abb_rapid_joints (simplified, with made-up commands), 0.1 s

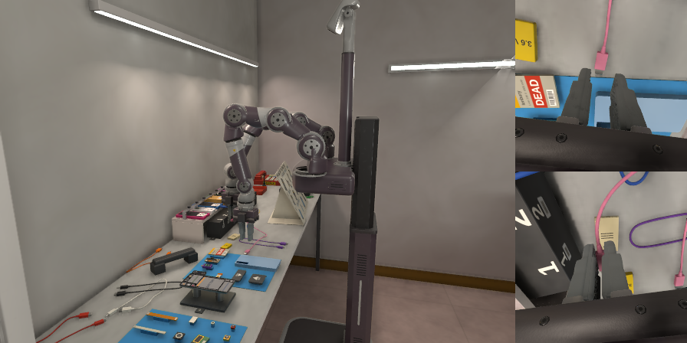R joints -38 62 10 80 0 27 -46, 426 93 892, 0 0 -100, -99 11 0, 10. L joints 12 50 22 121 0 -13 71, 311 242 872, -1 0 -100, -99 13 1, 25. Torso joints 828. Base. Camera -116 1457 1408, 29 -94 -20, -96 -29 -1
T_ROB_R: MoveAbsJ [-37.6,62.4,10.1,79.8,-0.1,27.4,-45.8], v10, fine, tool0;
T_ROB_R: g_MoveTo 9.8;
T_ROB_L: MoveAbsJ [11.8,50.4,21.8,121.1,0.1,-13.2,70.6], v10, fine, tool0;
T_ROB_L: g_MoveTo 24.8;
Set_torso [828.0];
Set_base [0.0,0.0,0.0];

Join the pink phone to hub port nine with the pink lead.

T_ROB_R: MoveAbsJ [-37.6,62.4,10.1,79.7,-0.1,27.5,-45.8], v10, fine, tool0;
T_ROB_R: g_MoveTo 0.3;
T_ROB_L: MoveAbsJ [10.9,52.4,22.4,119.8,0.3,-14.4,71.1], v80, fine, tool0;
